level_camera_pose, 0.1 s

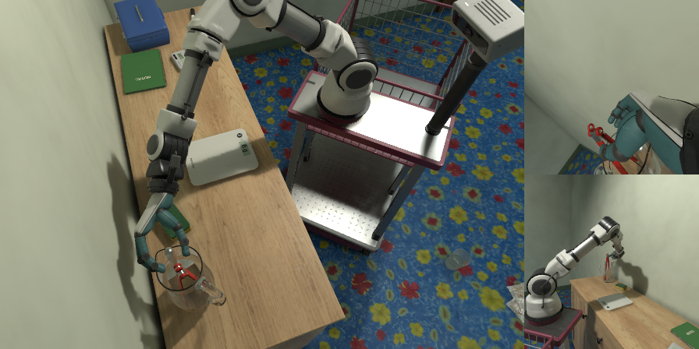R -181 710 227, 54 40 -74, -80 0 -59, 40, tips 15 19 124, 21 74 125, 4 75 125, -13 75 121. Camera 972, 0 86 52, 100 0 0
R455678307554540426420500441040t500500500i500500500m500500500r500500500

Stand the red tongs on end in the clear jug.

R450671313555540426420500440041t499500500
